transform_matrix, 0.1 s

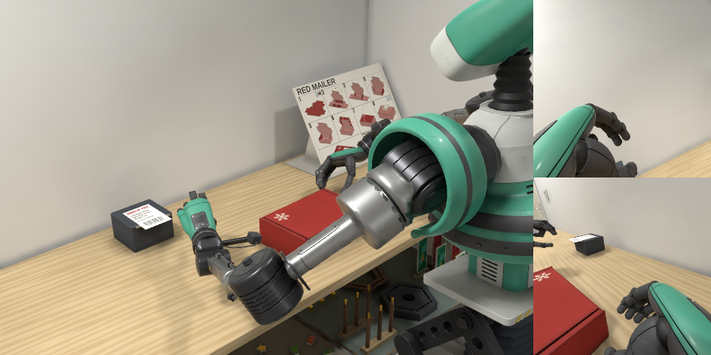R 616 -102 883, -30 59 -75, 82 56 11, 48, tips 15 16 124, 21 78 126, 4 78 126, -12 79 122, -27 81 109. L 611 310 940, 81 -38 -46, -50 -1 -87, 29, tips 15 -25 124, 24 -69 125, 6 -70 125, -10 -40 66, -22 -39 60. Base. Camera -586 912 1644, 76 -50 -42, -56 -83 -3
right matrix: -0.488 0.820 -0.299 0.616 0.580 0.560 0.591 -0.102 0.652 0.115 -0.749 0.883; gripper: 0.048; thumb: 0.015 0.016 0.124; index: 0.021 0.078 0.126; middle: 0.004 0.078 0.126; ring: -0.012 0.079 0.122; little: -0.027 0.081 0.109
left matrix: -0.323 -0.497 0.805 0.611 -0.926 -0.008 -0.376 0.310 0.193 -0.868 -0.458 0.940; gripper: 0.029; thumb: 0.015 -0.025 0.124; index: 0.024 -0.069 0.125; middle: 0.006 -0.070 0.125; ring: -0.010 -0.040 0.066; little: -0.022 -0.039 0.060
base: 0.000 0.000 0.000

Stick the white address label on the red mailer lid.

right matrix: -0.488 0.820 -0.299 0.616 0.580 0.560 0.591 -0.102 0.653 0.115 -0.749 0.883; thumb: 0.015 0.015 0.124
left matrix: -0.173 -0.443 0.880 0.631 -0.973 -0.061 -0.222 0.345 0.152 -0.894 -0.421 0.932; index: 0.024 -0.068 0.126; ring: -0.010 -0.041 0.066; little: -0.021 -0.039 0.059
